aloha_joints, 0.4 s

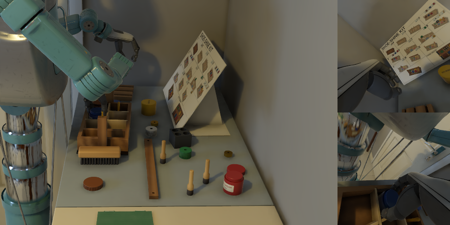R joints 47 5 -88 83 76 -61 -60, 237 101 63, 0 0 -100, -65 76 0, 54, tips 15 11 124, 24 79 126, 6 81 126. L joints -26 16 14 135 3 -56 21, 352 366 169, 28 9 -96, -91 -28 -30, 12, tips 15 -33 125, 24 -61 126, 6 -60 125. Torso joints 412. Base. Camera 325 -1510 800, 9 91 -41, 100 -8 5
[-0.454, 0.279, 0.251, 2.355, 0.059, -0.979, 0.375, 0.13, 0.015, -0.033, 0.125, 0.024, -0.061, 0.126, 0.006, -0.060, 0.125, 0.821, 0.080, -1.539, 1.446, 1.329, -1.061, -1.050, 0.57, 0.015, 0.011, 0.124, 0.024, 0.079, 0.126, 0.006, 0.081, 0.126, 0.412, 0.000, 0.000, 0.000]

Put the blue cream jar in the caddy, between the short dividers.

[-0.453, 0.279, 0.250, 2.356, 0.058, -0.980, 0.375, 0.13, 0.014, -0.033, 0.125, 0.024, -0.060, 0.126, 0.006, -0.060, 0.125, 0.863, 0.112, -1.533, 1.536, 1.338, -1.084, -0.978, 0.69, 0.015, 0.007, 0.124, 0.024, 0.089, 0.126, 0.006, 0.087, 0.126, 0.412, 0.000, 0.000, 0.000]
